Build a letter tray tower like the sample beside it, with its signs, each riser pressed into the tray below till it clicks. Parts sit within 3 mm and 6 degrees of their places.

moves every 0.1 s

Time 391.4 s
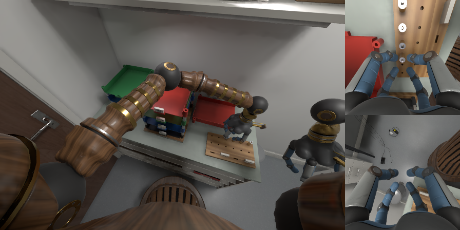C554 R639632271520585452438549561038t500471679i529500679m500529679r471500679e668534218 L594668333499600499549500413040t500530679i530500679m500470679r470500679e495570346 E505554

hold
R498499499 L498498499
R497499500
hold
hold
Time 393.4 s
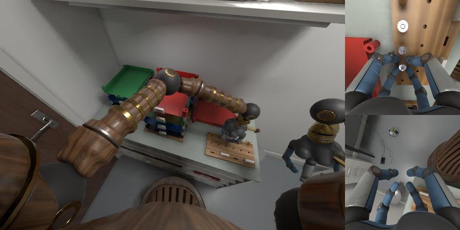C554 R639632271520585452438549561038t500471679i529500679m500529679r471500679e668534218 L594679334500600500550500413024t500521679i523500679m500478679r478500679e495576345 E505554

Lt500498499i496500498m500504498r504500498
Lt500490495i485500492m500515492r515500492
Lt500482489i475500484m500526483r525500484
Lt500477486i468500479m500533478r531500479
L499497499t500481489i472500483m500528482r527500483
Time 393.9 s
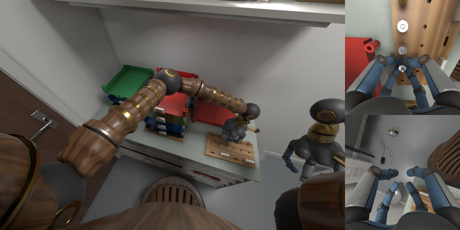C554 R639632271520585452438549561038t500471679i529500679m500529679r471500679e668534218 L594679334500600500550500413013t500516677i517500677m500484677r484500677e495576345 E505554

L499488499t500485492i479500488m500522487r520500488
L499477499
L499467499
L498461499
L492456501t500484490i477500485m500524485r522500486
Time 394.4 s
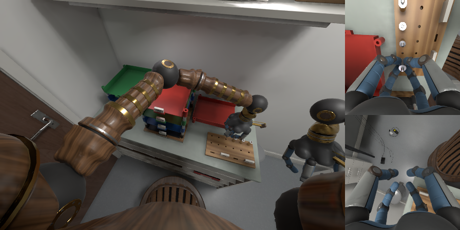C554 R639632271520585452438549561038t500471679i529500679m500529679r471500679e668534218 L593664334500600500549500413013t500517678i517500677m500484677r484500677e493568347 E505554

L484453503
L474455505501500500500t500482489i474500483m500527483r525500484
L467458507t500480487i471500481m500530480r528500481
L463460509501499500500t500479486i470500479m500531478r530500479
L462461509r529500480
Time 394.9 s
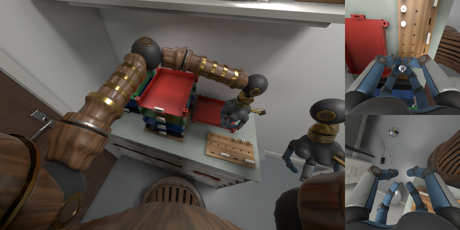C554 R639632271520585452438549561038t500471679i529500679m500529679r471500679e669534218 L577640338502600503550502413013t500516678i517500677m500484677r484500677e477552353 E505554

L461463509501499500500
L461463509
L461462509501499500500
L462461509
L463461509500499500500
